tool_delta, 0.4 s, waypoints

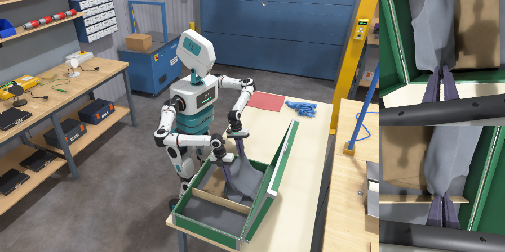R 172 1147 1125, 26 96 -12, 85 -29 -43, 4. L 278 1148 1332, 19 95 -26, -85 29 43, 8. Base. Camera 1319, -2 57 82, 100 4 0

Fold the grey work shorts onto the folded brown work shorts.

R500479505501500500498 L500521505498500500497 B500500500
